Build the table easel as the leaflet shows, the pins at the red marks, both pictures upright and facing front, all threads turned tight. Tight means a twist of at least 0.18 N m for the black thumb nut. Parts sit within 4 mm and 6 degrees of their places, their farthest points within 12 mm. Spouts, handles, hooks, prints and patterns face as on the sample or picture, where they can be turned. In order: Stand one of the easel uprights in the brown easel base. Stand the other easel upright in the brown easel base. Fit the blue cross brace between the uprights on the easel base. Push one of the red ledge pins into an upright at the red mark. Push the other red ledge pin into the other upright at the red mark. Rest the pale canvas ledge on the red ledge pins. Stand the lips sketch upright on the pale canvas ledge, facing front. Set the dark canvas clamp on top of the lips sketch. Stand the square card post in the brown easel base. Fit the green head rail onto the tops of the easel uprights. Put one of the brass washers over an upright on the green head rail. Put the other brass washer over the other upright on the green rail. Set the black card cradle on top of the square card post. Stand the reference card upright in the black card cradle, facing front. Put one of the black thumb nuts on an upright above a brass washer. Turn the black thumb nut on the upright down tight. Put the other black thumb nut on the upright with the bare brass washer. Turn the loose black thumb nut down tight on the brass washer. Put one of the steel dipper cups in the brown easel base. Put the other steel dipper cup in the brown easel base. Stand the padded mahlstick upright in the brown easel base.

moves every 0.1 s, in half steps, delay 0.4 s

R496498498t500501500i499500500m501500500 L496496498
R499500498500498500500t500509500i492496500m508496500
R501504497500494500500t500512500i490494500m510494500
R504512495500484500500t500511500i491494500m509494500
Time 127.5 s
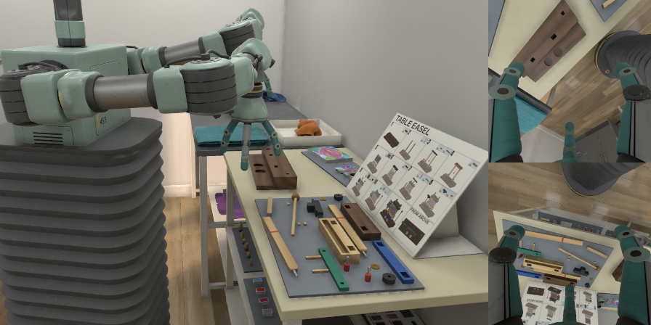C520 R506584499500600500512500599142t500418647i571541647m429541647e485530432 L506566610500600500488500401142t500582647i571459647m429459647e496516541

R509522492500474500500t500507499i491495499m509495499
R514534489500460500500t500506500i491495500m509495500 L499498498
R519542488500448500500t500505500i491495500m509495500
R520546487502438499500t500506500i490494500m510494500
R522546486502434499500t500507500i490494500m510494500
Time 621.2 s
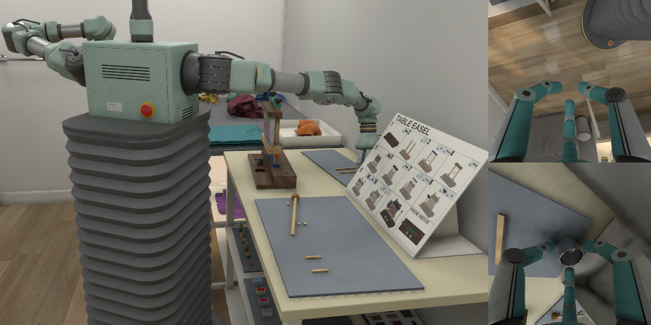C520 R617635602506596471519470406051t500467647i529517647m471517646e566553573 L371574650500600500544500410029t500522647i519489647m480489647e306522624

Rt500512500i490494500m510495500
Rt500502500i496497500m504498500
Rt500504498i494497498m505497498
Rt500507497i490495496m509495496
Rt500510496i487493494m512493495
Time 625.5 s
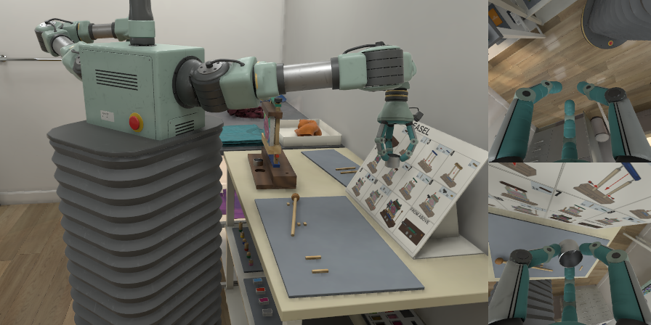C520 R606591517497596472492472404034t500476646i522513646m478513646e573526474 L408573627499600501518501402029t500522647i519489647m480489647e337522622

hold
hold
hold
hold
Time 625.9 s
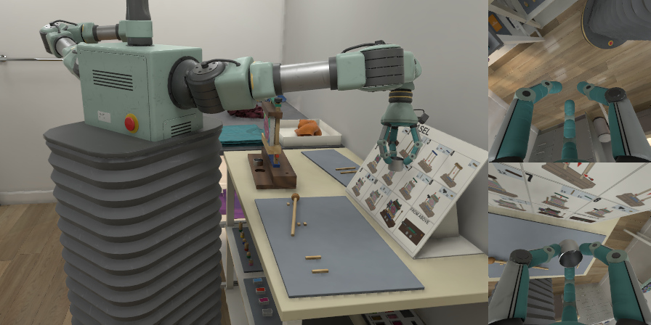C520 R605590513497596471490471405034t500476646i522513646m478513646e572526469 L410574628500600500516500401029t500522647i519489647m480489647e340522621

R498498504
hold
hold
hold
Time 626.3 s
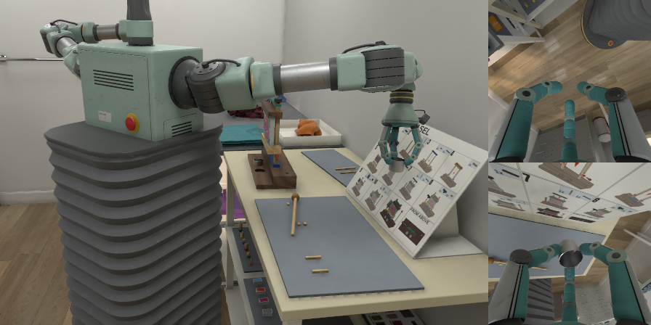C520 R605590511496596471490471405034t500476646i522513646m478513646e572526468 L410574626500600500516500401029t500522647i519489647m480489647e340522621

hold
R482504505501494502500
R460514516501486502500
R422528533504472502500m512495495
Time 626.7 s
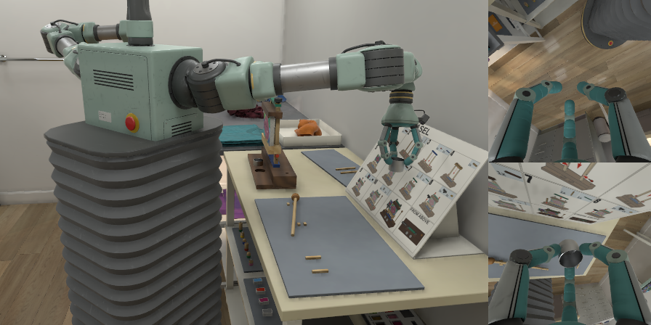C520 R605590512497596471490471405034t500476646i522513646m478513646e572526468 L410574627500600500516500401029t500522647i519489647m480489647e340522621

R388538547508458502500
R362542559511444502500
R349542565512434500500
R344536571512428497500
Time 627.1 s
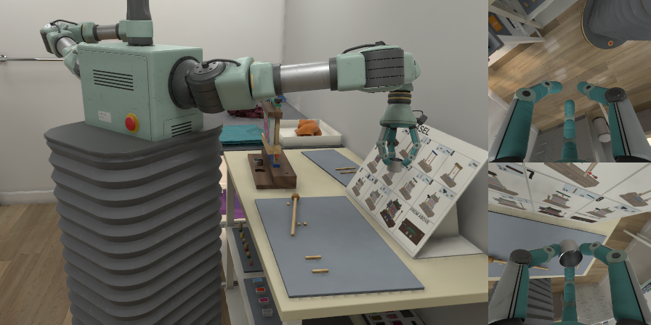C520 R603591513497596471493471405034t500476646i522513646m478513646e572526468 L410574627500600500516500401029t500522647i519489647m480489647e340522621

R344530575514424496500
R345524580513422494500
R347520583511420491500
R349518591507418489500e502486655
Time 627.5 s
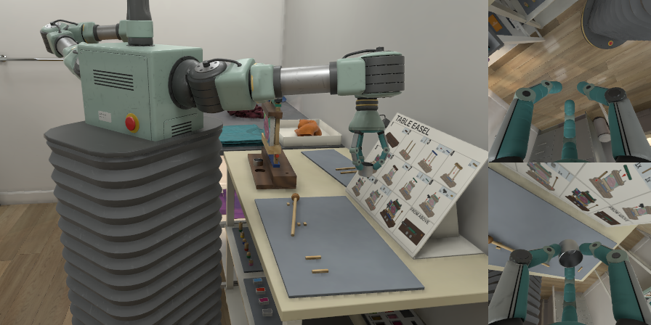C520 R585598522504597475519475405034t500476646i522513646m478513646e572529467 L410574627500600500516500401029t500522647i519489647m480489647e340522621

R354516595505418485500
R360516603504420483500
R366516609500422481500
R375520617496426479500
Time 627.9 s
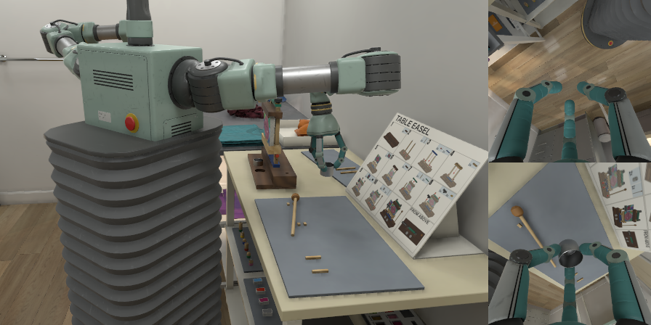C520 R560603535516598486557479420034t500476646i522513646m478513646e574529479 L410574627500600500516500401029t500522647i519489647m480489647e340522621

R385524625493430478500
R397530632491438478500
R406534640490444480500
R421540645486452485500
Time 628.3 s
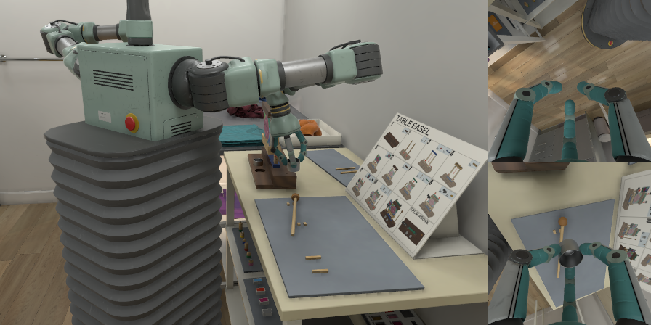C520 R538606553529596498584473452034t500476646i522513646m478513646e571527511 L410574627500600500516500401029t500522647i519489647m480489647e340522621

R433546649484460489500
R449552651486472492500
R461556651490484495500
R474556635495496496500
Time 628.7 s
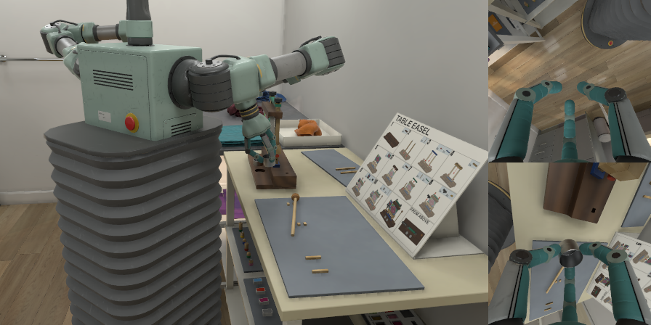C520 R521611575540591506591461487034t500476646i522513646m478513646e554526544 L410574627500600500516500401029t500522647i519489647m480489647e340522621

R483550615
R490536582502504499500
R497524554
hold
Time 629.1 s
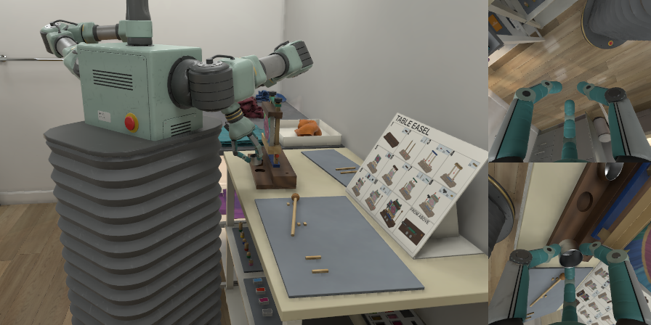C520 R512619600544590505589455508034t500476646i522513646m478513646e536531562 L410574627500600500516500401029t500522647i519489647m480489647e340522621

R502504511
hold
hold
hold
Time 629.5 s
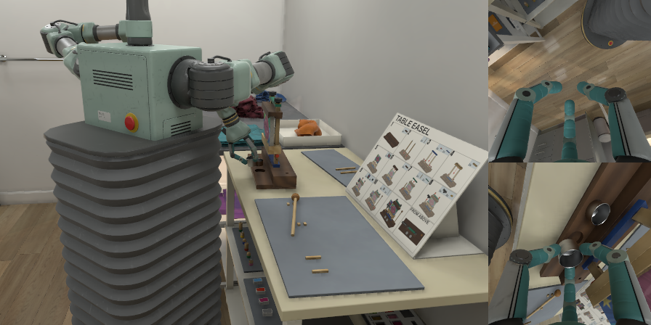C520 R509627616545589503589455507034t500476646i522513646m478513646e525539569 L410574627500600500516500401029t500522647i519489647m480489647e340522621

hold
hold
hold
hold
R504498495
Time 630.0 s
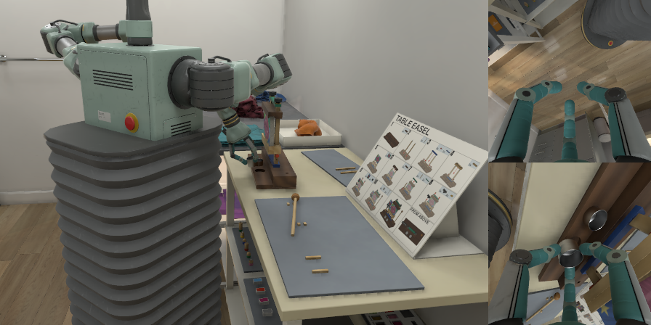C520 R510627618545589504589455507034t500476646i522513646m478513646e524540569 L410574627500600500516500401029t500522647i519489647m480489647e340522621

hold
R504498495
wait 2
R512502497499500498500
R526506500500500496500
R540512500
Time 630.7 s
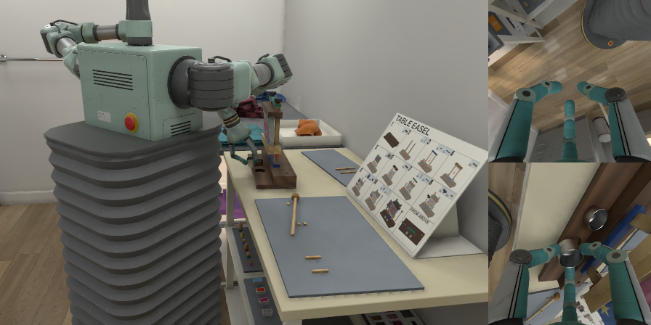C520 R510628617545589504589455507034t500476646i522513646m478513646e525540569 L410574627500600500516500401029t500522647i519489647m480489647e340522621

R546516502501500494500
R538516500
R522514498
R505512497500500500500
R496508498500500504500
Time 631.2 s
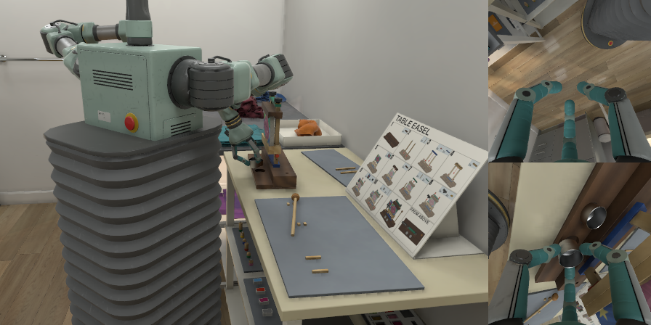C520 R513629618547588504588453507034t500476646i522513646m478513646e526541569 L410574627500600500516500401029t500522647i519489647m480489647e340522621

R493506497499500510500
R496502498500500514500
R501500497497500518500
R505498497498500520500e532514480
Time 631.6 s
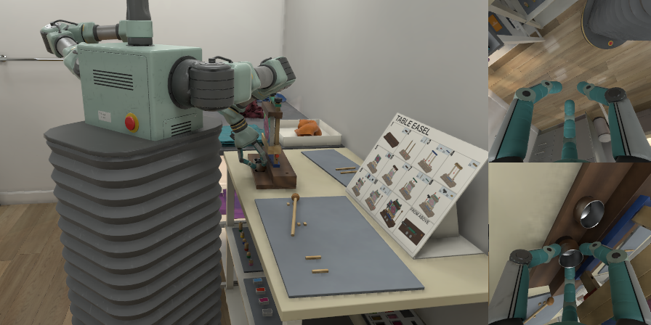C520 R518632618548588504587452507034t500476646i522513646m478513646e527543568 L410574627500600500516500401029t500522647i519489647m480489647e340522621

R508498497498500523500
R508498497498500523500
R506504498498500520500
R505508497500500514500
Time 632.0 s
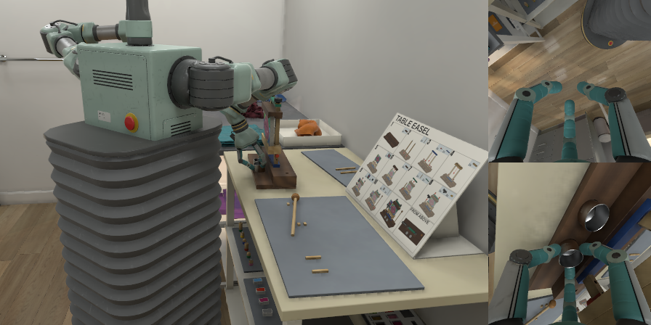C520 R517633618542591503590458507034t500476646i522513646m478513646e529544567 L410574627500600500516500401029t500522647i519489647m480489647e340522621

hold
R503502498
hold
R501498497
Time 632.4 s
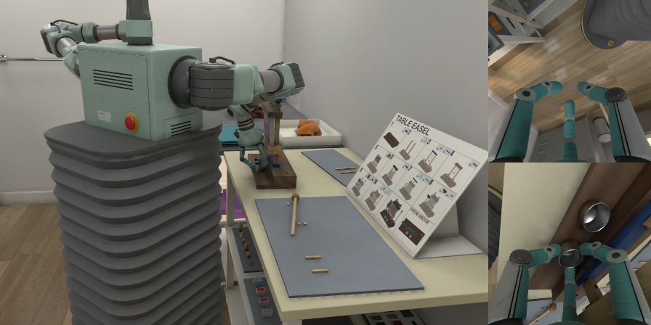C520 R518633618531595502595469508034t500476646i522513646m478513646e535546563 L410574627500600500516500401029t500522647i519489647m480489647e340522621

hold
Ri488495496m513494494
Rt500504498i494498498m507497497
Rt500499500i499500500m500500501
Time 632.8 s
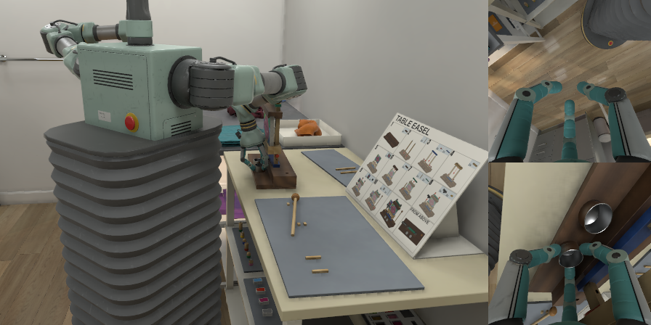C520 R518634618528596502596472507034t500476646i522513646m478513646e536548562 L410574627500600500516500401029t500522647i519489647m480489647e340522621

Rt500498500i501501500m499501500
Rt500497500i502501500m498501500
Rt500496500i503501499m497501499
Rt500493501i504502500m496502500
Rt500492501
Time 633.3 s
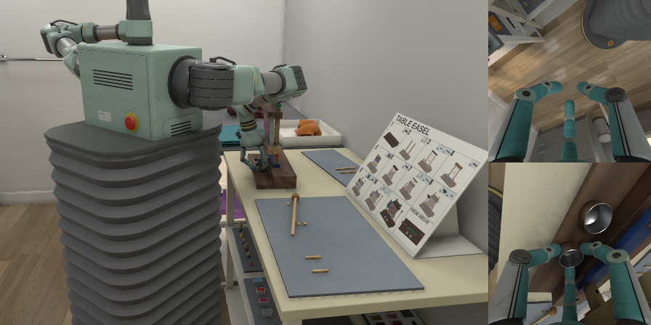C520 R518634618528596502596472507036t500476646i524514647m477514647e536548562 L410574627500600500516500401029t500522647i519489647m480489647e340522621

Rt500491502
Rt500491501
Rt500493501
Rt500501500
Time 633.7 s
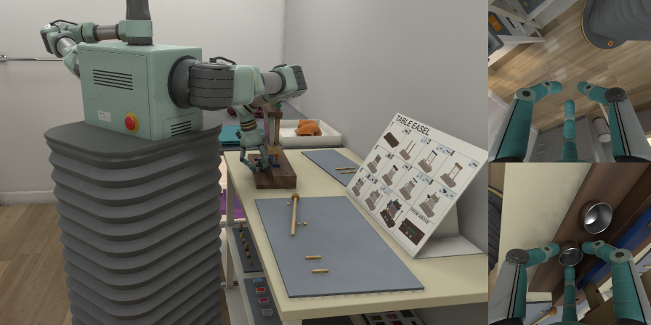C520 R518634618528596502596472507043t500472645i527516646m474516646e536547562 L410574627500600500516500401029t500522647i519489647m480489647e340522621

Rt500503500m499500500
Rt500503500
hold
hold
R496494498500500493500
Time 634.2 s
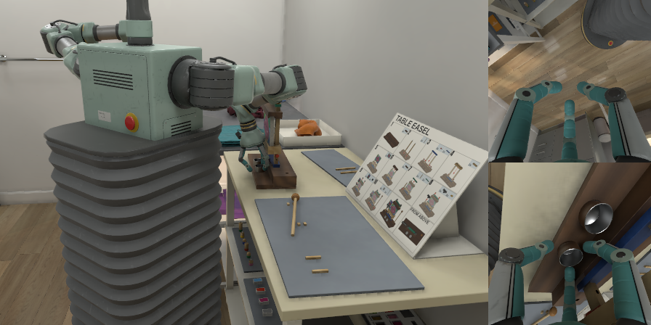C520 R518635618528596502596472507051t500464647i528516647m472516646e536548562 L410574627500600500516500401029t500522647i519489647m480489647e340522621

R491490496502500485500
R481482496503500475500t500501500
R473474496504500469500
R458464494503500472500
R451458493502500477500
R452460492500500486500
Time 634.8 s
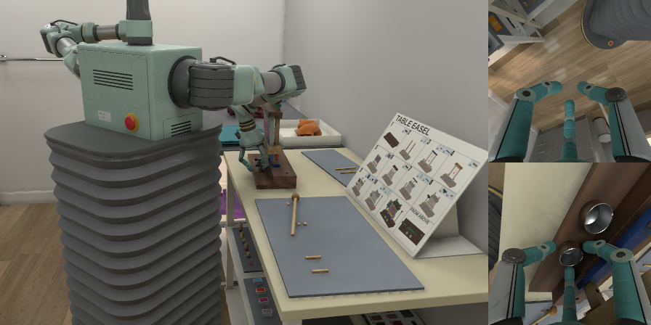C520 R518634618530595502595470507049t500467647i528516647m472516646e535547563 L410574627500600500516500401029t500522647i519489647m480489647e340522621

R465470494501500490500
R480482494
hold
hold
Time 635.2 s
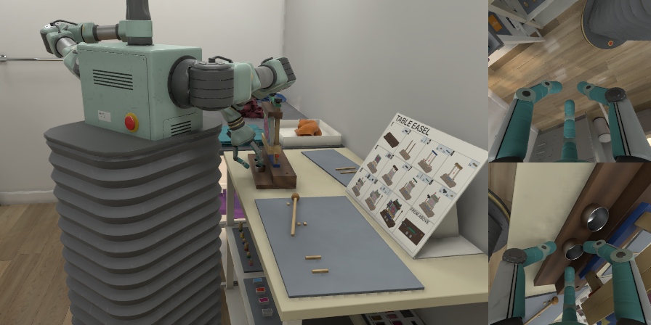C520 R512629618545589504589455507049t500468647i528516647m472516646e526542568 L410574627500600500516500401029t500522647i519489647m480489647e340522621

R501496497
hold
hold
R497490481498500504500t500508500i493496500m507496500
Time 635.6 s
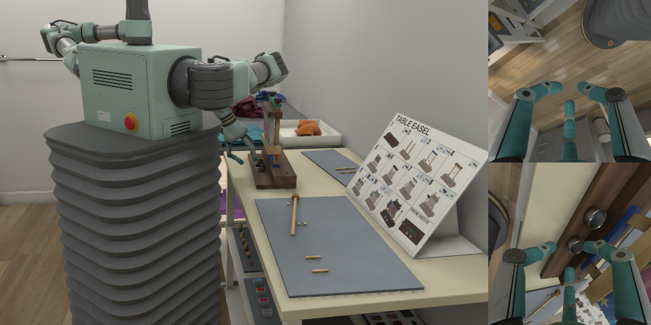C520 R508626617549587504587451507049t500468647i528516647m472516646e522539571 L410574627500600500516500401029t500522647i519489647m480489647e340522622

R497484457497502507500t500503499i496498499m503498499
R499474416495504515500t500513495i483490493m517491493
R509468380494508520500t500504500i496498500m503498500
R524466355496510527500t500501502m500500502e623480422
R541470341495514529500t500499502i502501503m498501503e633490404
R556476339495516529500t500505498i493496497m507496498e639498383
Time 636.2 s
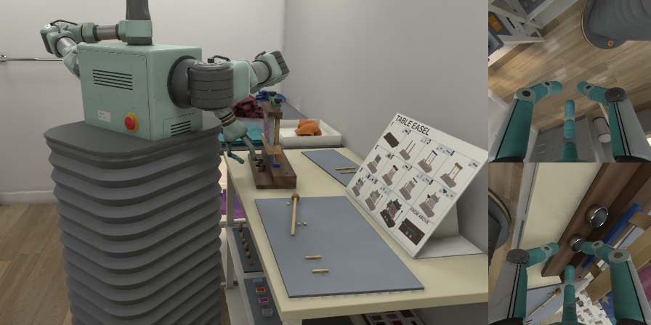C520 R507625615547588503588452507040t500472646i524514646m475514646e523538570 L410574627500600500516500401029t500522647i519489647m480489647e340522621

R567482341497516528500t500518492i477487487m522487488e636504364
R578490346498516527500t500503499i497498499m503498499
R584496349498514527500t500508498i491495496m509495496
R591498352499514524500t500491505i512507507m489507506
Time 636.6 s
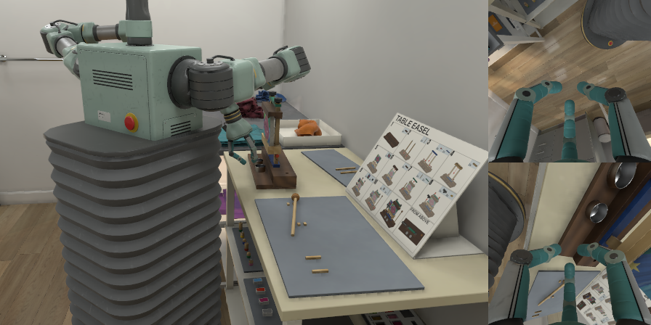C520 R509620595536593499593464504030t500476646i520511646m480512646e540534559 L410574627500600500516500401029t500522647i519489647m480489647e340522621

R595502354501514523500
R593508356502514522500
R591512359504512521500t500497501
R578516372505510518500
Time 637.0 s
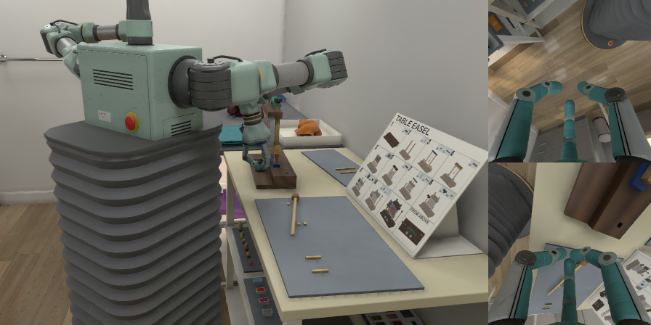C520 R520619570521598496598479496006t500486643i508505641m491505642e562535535 L410574627500600500516500401029t500522647i519489647m480489647e340522621

R562518389505508516500
R538518419504504510500
R520514445503500505500
R507508470
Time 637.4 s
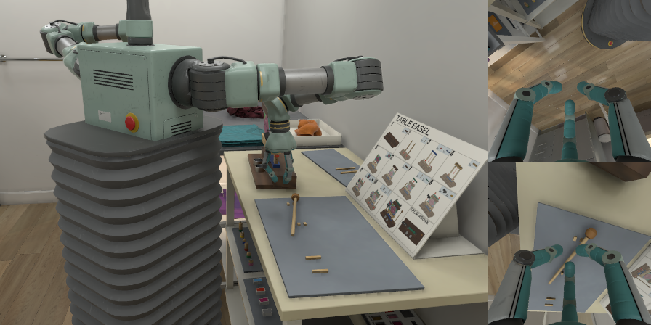C520 R535620546507600496599492488025t500479647i518510647m482510646e574536499 L410574627500600500516500401029t500522647i519489647m480489647e340522621

hold
hold
hold
hold
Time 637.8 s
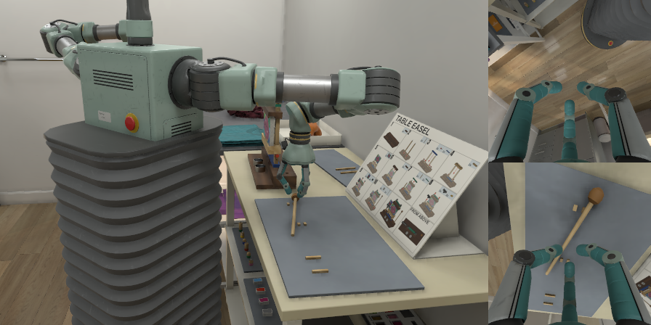C520 R543623531500600499599500485026t500479647i518510647m482511646e574539474 L410574626500600500516500401029t500522647i519489647m480489647e340522621

hold
hold
hold
hold
R498500501
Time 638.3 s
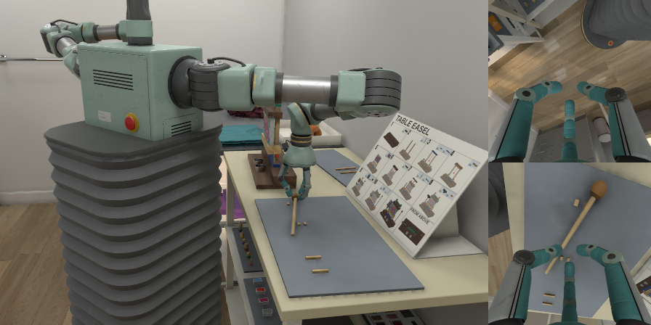C520 R543623529500600499599500486026t500479647i518510647m482511646e574539472 L410574627500600500516500401029t500522647i519489647m480489647e340522621

hold
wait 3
R499516498
R499536498
R497562499
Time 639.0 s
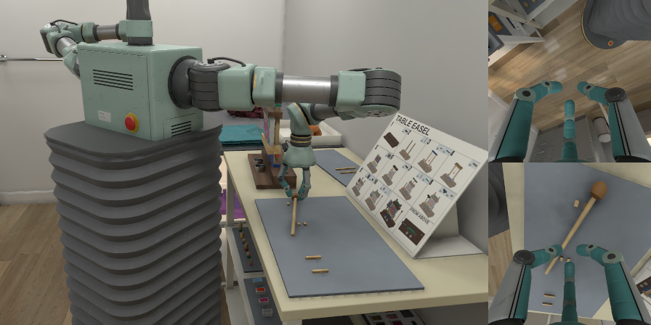C520 R543624530500600499599500486026t500479647i518510647m482511646e574539472 L410574627500600500516500401029t500522647i519489647m480489647e340522621

R497574499503500501500
R497568499
R499550498
R499528498
hold
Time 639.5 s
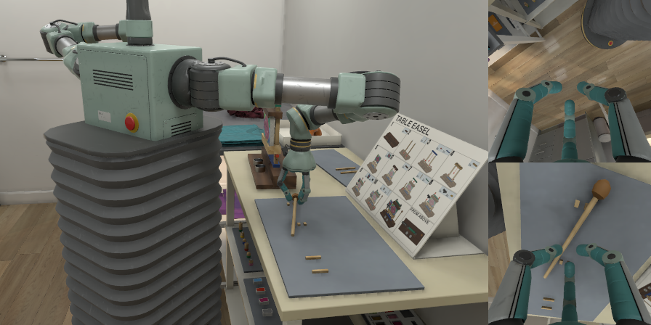C520 R543628530500600499599500486026t500479647i518510647m482511646e574542474 L410574627500600500516500401029t500522647i519489647m480489647e340522621

hold
hold
Rt500504500i496498500m503499501
Rt500511500i491495500m509495501
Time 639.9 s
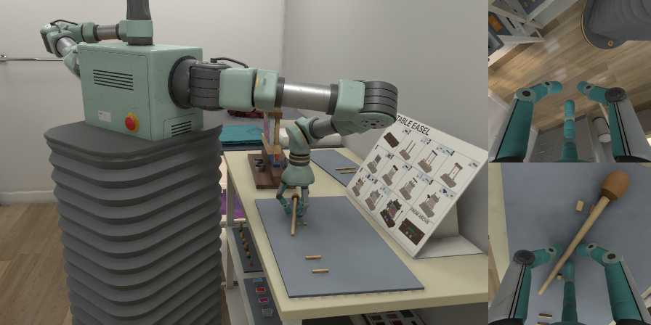C520 R543638530500600500599500486026t500479647i518510647m482511646e574547476 L410574627500600500516500401029t500522647i519489647m480489647e340522621

Rt500504499i495497498m504498499
Rt500507497i490494495m510494495
Rt500510495i488492493m512492493
R499498498i491494495m509494495
Rt500510495i495494497m504495497
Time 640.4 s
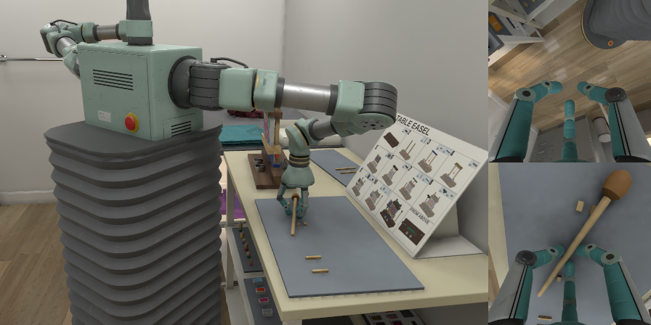C520 R543639530500600500599500486020t500483647i515509647m483510647e574547476 L410574627500600500516500401029t500522647i519489647m480489647e340522621

Rt500510495i497493498m501495499
Ri498493498
Ri498492497m501494498
hold
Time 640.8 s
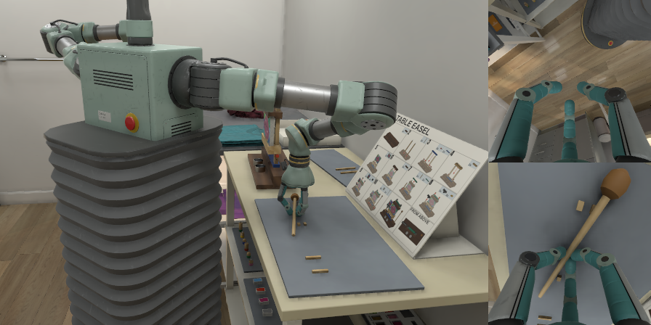C520 R543639530500600500599500486007t500486646i507506644m492507644e574547476 L410574627500600500516500401029t500522647i519489647m480489647e340522621

hold
R499478498
R498454501i499491498m500494499
R502418518514500503500
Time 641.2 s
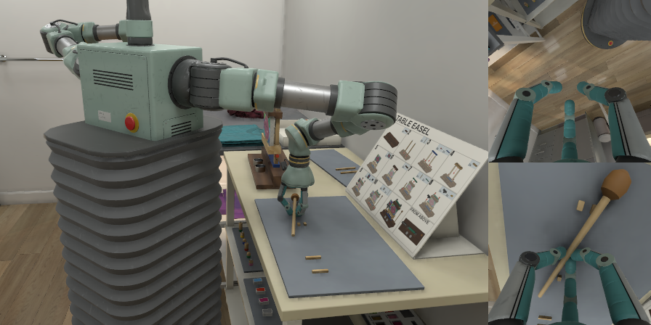C520 R543639530500600500599500486007t500486646i507506644m492507644e574547476 L410574627500600500516500401029t500522647i519489647m480489647e340522621

R503394538529500505500
R505388571554498511500i499491497m499494499
R507396597572496513500
R508408613586494516500
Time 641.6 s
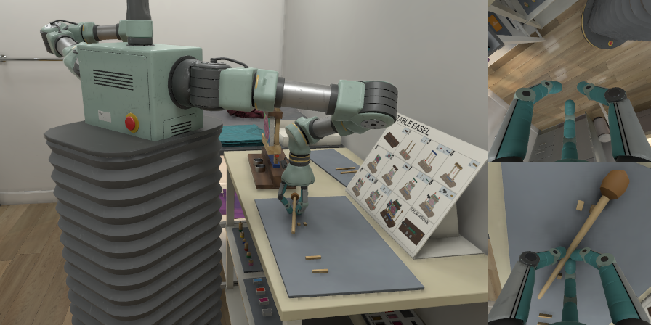C520 R543636530500600500599500486007t500485646i507506644m492506644e574546475 L410574627500600500516500401029t500522647i519489647m480489647e340522621

R508416621591492516500t500511494i500492497m498494499
R508422621592490515500
R508426621594486514500e495514484
R506430617595482511500t500510496i494495496m507496496
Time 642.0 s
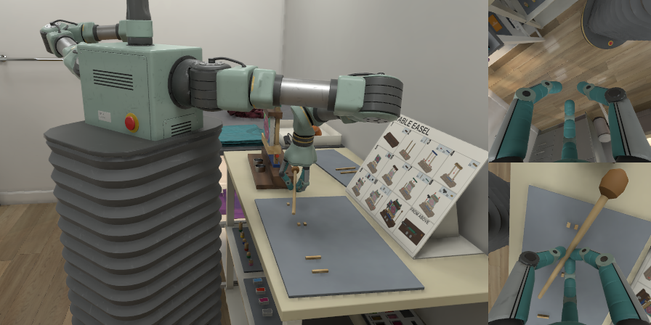C520 R543620540496597524599508487007t500485646i507505644m491506644e572541464 L410574627500600500516500401029t500522647i519489647m480489647e340522621

R504436614594476509500
R498448605590468507500
R495460600588460504500
R495478589578452500500
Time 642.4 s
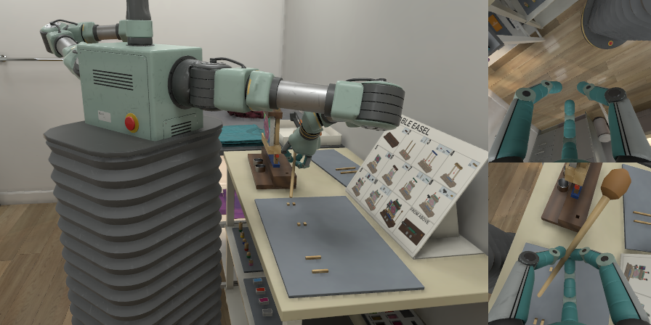C520 R545606561487573567598519499007t500485646i507505644m491506644e570543456 L410574627500600500516500401029t500522647i519489647m480489647e340522621

R493492575566446496500
R491506553545450493500
R492510531529460493500
R492508514514476496500m504494497
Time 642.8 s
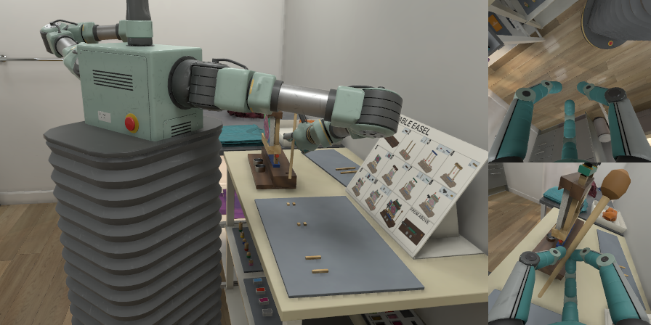C520 R545596580472531591596516524006t500485646i507506644m493506644e572549463 L410574627500600500516500401029t500522647i519489647m480489647e340522621

hold
hold
hold
hold
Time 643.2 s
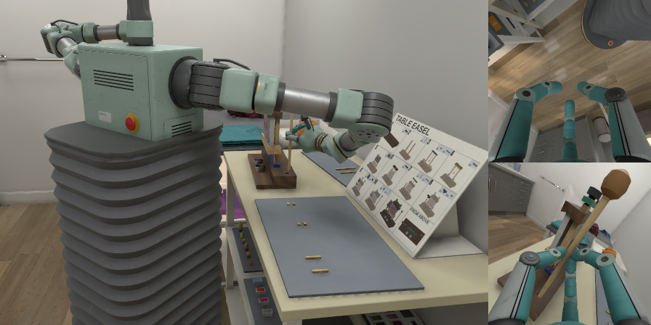C520 R544595591448505585585502552006t500485646i507506644m493507644e574553482 L410574627500600500516500401029t500522647i519489647m480489647e340522621

R499498498
hold
hold
hold
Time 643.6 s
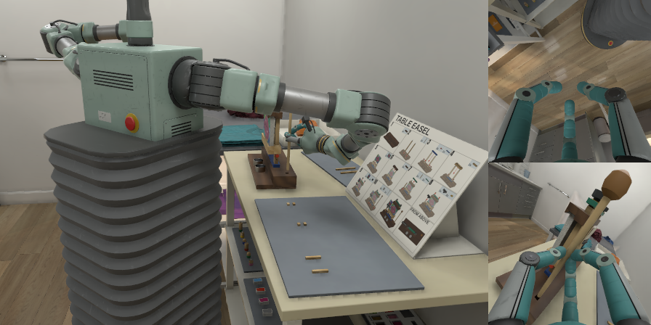C520 R543596592444504582582500557006t500485646i507506644m493506644e574554484 L410574627500600500516500401029t500522647i519489647m480489647e340522621

hold
hold
R499496498
hold
hold
R496502498502500499500
R496506498503500501500
R496508498
R499504498503500501500
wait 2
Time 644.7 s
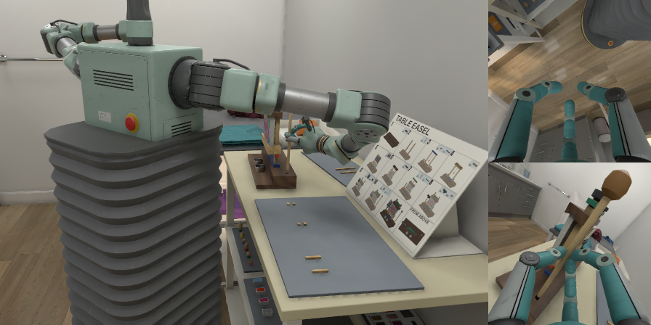C520 R543596592444504583583500556006t500485646i507506644m493506644e574554484 L410574627500600500516500401029t500522647i519489647m480489647e340522621

R499496498
hold
hold
R500500496
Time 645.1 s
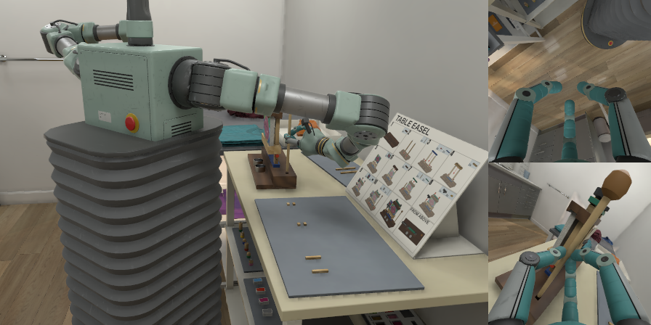C520 R543597592444502583583499556006t500485646i507506644m493506644e574556485 L410574627500600500516500401029t500522647i519489647m480489647e340522621

R500504493
R500506493
R500506496
R498504501
R497504502
R498504501
R499506498
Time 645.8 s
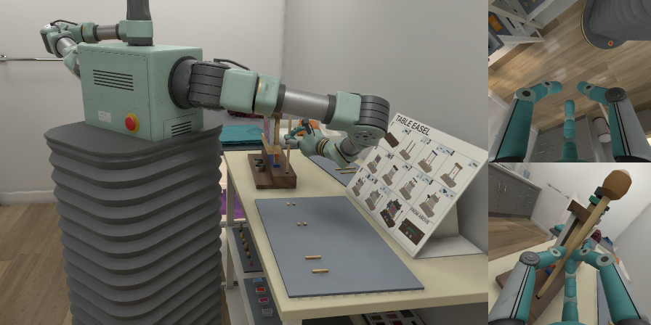C520 R543598591444502583583499556006t500485646i507506644m493506644e574556484 L410574627500600500516500401029t500522647i519489647m480489647e340522621

R499508498
R499510498
R499508498
hold
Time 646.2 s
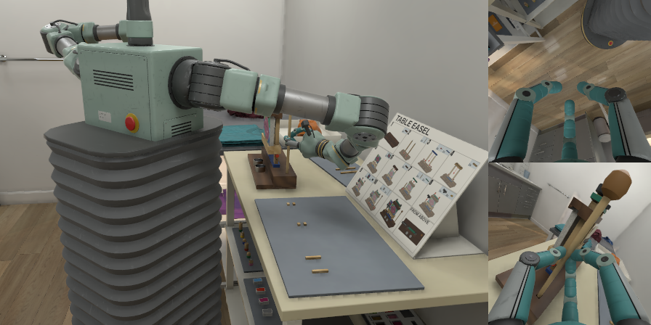C520 R543599591444502583583499556006t500485646i507506644m493506644e574557485 L410574627500600500516500401029t500522647i519489647m480489647e340522621

hold
hold
R499510498
R499522498
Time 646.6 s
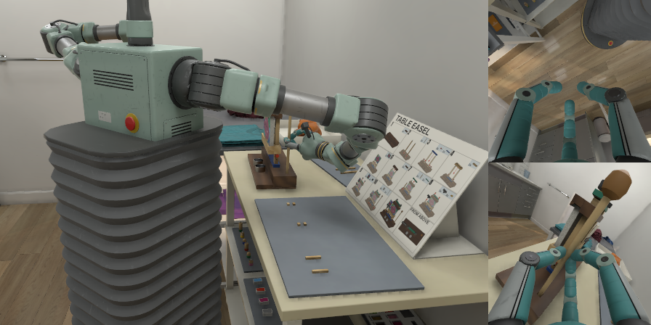C520 R543601591444502583583499556006t500485646i507506644m493506644e573558486 L410574627500600500516500401029t500522647i519489647m480489647e340522621

R499536498
R499540498
R499536498
R499526498
R498514497
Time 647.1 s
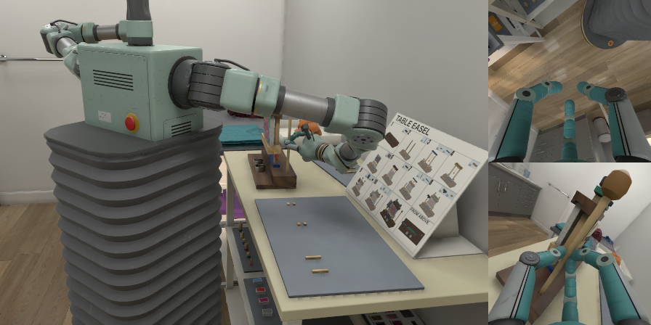C520 R543603591444502583583499556006t500485646i507506644m493506644e573559486 L410574627500600500516500401029t500522647i519489647m480489647e340522621

hold
hold
hold
Rm504495497
